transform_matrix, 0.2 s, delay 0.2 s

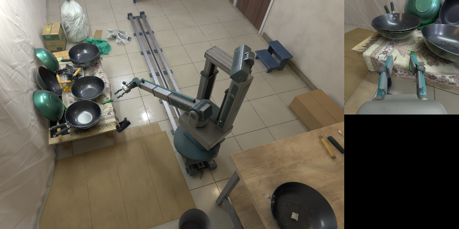R 327 -799 103, 96 -10 -27, -9 -99 8, 43. Base. Camera 997 644 1827, -43 -43 -79, -75 66 5
matrix: 0.275 -0.086 0.958 0.327 0.050 -0.993 -0.104 -0.799 0.960 0.077 -0.269 0.103; gripper: 0.043
base: 0.000 0.000 0.000

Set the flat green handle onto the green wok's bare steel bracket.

matrix: 0.228 -0.227 0.947 0.264 -0.050 -0.974 -0.221 -0.827 0.972 0.003 -0.234 0.058
